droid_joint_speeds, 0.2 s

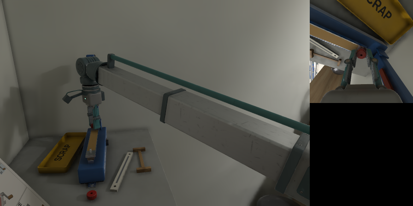R joints 52 100 270 270 0 -99 -82, 651 -783 113, 0 0 -100, 49 -87 0, 26. Torso joints 485. Base. Camera 556 68 458, -17 -94 -30, -98 18 -1

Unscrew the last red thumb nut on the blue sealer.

[0.00, 0.00, 0.000, 0.000, 0.00, 0.00, -0.63, 0.84, 0.000, 0.000, 0.000, 0.00]
